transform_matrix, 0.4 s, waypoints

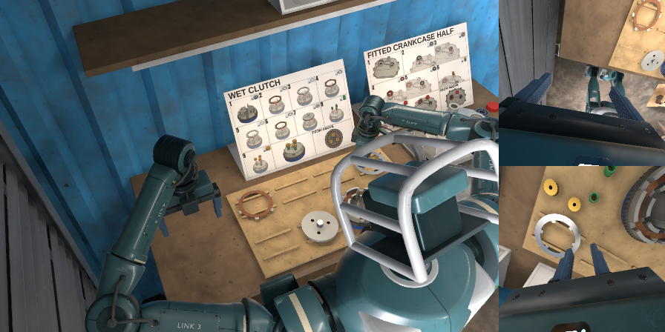R 527 -272 85, 1 -2 -100, -69 72 -2, 32. L 336 319 338, 0 -1 -100, 0 -100 1, 110. Base. Camera -271 389 1126, 65 -23 -73, -39 -92 -6
right matrix: -0.721 -0.693 0.011 0.527 -0.693 0.721 -0.021 -0.272 0.006 -0.022 -1.000 0.085; gripper: 0.032
left matrix: 1.000 0.000 0.004 0.336 0.000 -1.000 -0.007 0.319 0.004 0.007 -1.000 0.338; gripper: 0.110
base: 0.000 0.000 0.000

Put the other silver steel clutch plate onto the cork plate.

right matrix: -0.985 -0.174 0.006 0.543 -0.174 0.985 -0.007 -0.279 -0.004 -0.007 -1.000 0.063
left matrix: 1.000 0.001 0.001 0.336 0.001 -1.000 -0.001 0.319 0.001 0.001 -1.000 0.338
base: -0.001 0.000 0.000
